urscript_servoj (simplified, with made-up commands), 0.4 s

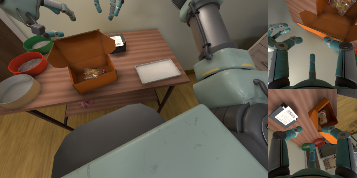R joints 109 25 -81 54 -118 129 58, 607 -164 288, 1 30 -95, -36 89 28, 64, tips 0 -40 147, 34 20 147, -35 20 147. L joints 84 22 -42 105 -146 116 158, 555 17 313, 48 -55 -69, -35 60 -72, 66, tips 0 43 147, 35 -20 147, -35 -20 147. Torso joints 244. Base. Camera 90 -31 486, 49 -24 -84, -44 -90 0
right: servoj([1.8950, 0.4280, -1.4056, 0.9352, -2.0562, 2.2601, 1.0178])
right: rq_move(141)
right: set_thumb([0.000, -0.040, 0.147])
right: set_index([0.034, 0.020, 0.147])
right: set_middle([-0.035, 0.020, 0.147])
left: servoj([1.4695, 0.3791, -0.7295, 1.8341, -2.5467, 2.0251, 2.7530])
left: rq_move(137)
left: set_thumb([0.000, 0.043, 0.147])
left: set_index([0.035, -0.020, 0.147])
left: set_middle([-0.035, -0.020, 0.147])
set_torso([0.244])
set_base([0.000, 0.000, 0.0000])

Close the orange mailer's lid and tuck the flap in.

right: servoj([1.8826, 0.4289, -1.3741, 0.9913, -2.0588, 2.2354, 1.0847])
right: rq_move(140)
right: set_index([0.035, 0.020, 0.146])
left: servoj([1.6731, 0.4242, -0.9820, 1.5096, -2.2864, 2.0922, 2.0340])
left: rq_move(138)
left: set_thumb([0.000, 0.041, 0.147])
set_base([0.000, 0.000, 0.0001])
